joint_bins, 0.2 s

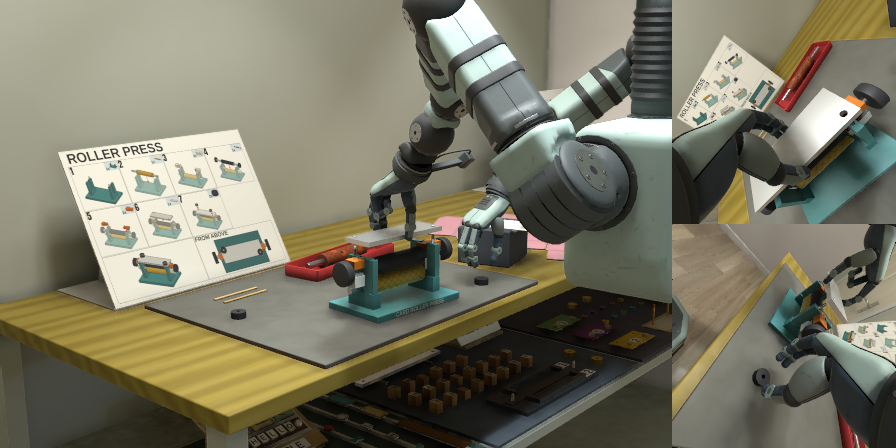R joints 139 44 17 116 7 -23 -94, 441 -195 55, 1 1 -100, 29 96 1, 36, tips 12 15 104, 20 63 105, 6 64 106, -9 34 55. L joints 143 1 47 112 40 1 10, 491 4 137, 0 -1 -100, -99 12 0, 51, tips 12 -8 104, 20 -71 105, 5 -71 105, -8 -36 46. Torso joints 670. Base. Camera -460 1219 493, 65 -73 -22, -75 -66 -2

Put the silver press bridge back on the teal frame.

128 128 128 128 128 128 128 114 128 128 128 128 128 128 128 128 128 128 128 128 125 127 127 128 127 131 128 113 128 128 128 128 128 128 128 128 128 128 128 128 128 128 128 128
